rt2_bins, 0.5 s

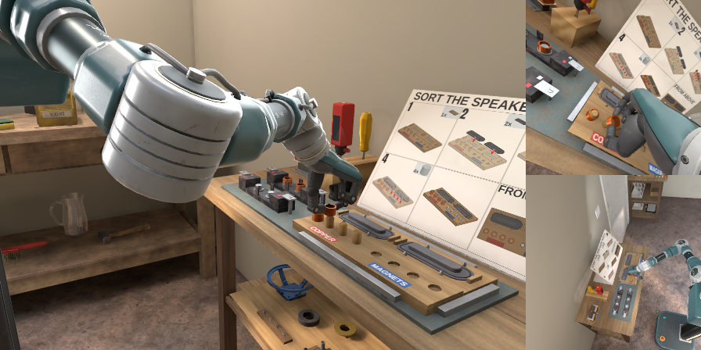R 509 -253 53, 1 0 -100, 100 0 1, 10, tips 18 29 107, 18 63 108, 7 45 65, -10 42 58, -21 41 52. Base. Camera 58 -802 334, 46 84 -28, 88 -48 0

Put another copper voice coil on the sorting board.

0 129 128 126 128 128 128 255 128 128 128 128 128 128 128 128 128 128 128 128 128 128 128 128 128 128
